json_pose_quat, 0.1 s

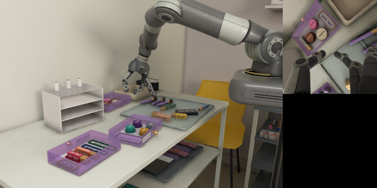R 688 -150 108, 34 -1 -94, -76 -58 -27, 26, tips 0 -26 176, 30 120 161, 0 23 178, -30 125 157. Base. Camera 91 1086 460, 38 -88 -26, -92 -40 1
{"arm": {"position": [0.688, -0.150, 0.108], "rotation": [0.076, -0.876, 0.450, -0.157], "gripper": 0.026, "thumb": [0.000, -0.026, 0.176], "index": [0.030, 0.120, 0.161], "middle": [0.000, 0.023, 0.178], "ring": [-0.030, 0.125, 0.157]}, "base": [0.000, 0.000, 0.000]}

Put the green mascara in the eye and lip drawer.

{"arm": {"position": [0.637, -0.178, 0.107], "rotation": [0.088, -0.812, 0.569, -0.089], "thumb": [0.000, -0.025, 0.176], "index": [0.030, 0.126, 0.156], "ring": [-0.030, 0.124, 0.157]}}
